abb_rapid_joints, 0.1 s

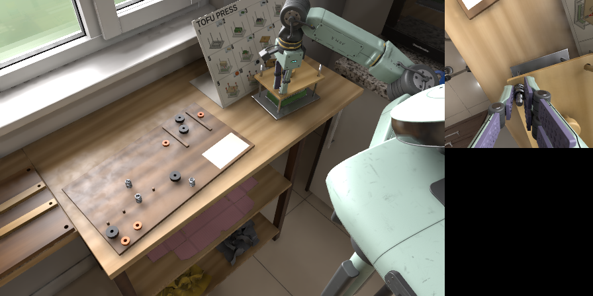R joints 59 109 -67 98 -67 109 -35, 683 -52 134, 0 0 -100, 99 -16 0, 14. Torso joints 586. Base. Camera -40 484 864, 59 -27 -76, -41 -91 1
MoveAbsJ [59.1,108.9,-67.2,97.6,-67.0,108.6,-34.7], vmax, fine, tool0;
g_MoveTo 13.9;
Set_torso [585.6];
Set_base [0.0,0.0,0.0];

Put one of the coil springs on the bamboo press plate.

g_MoveTo 25.1;
Set_base [0.0,0.2,0.0];
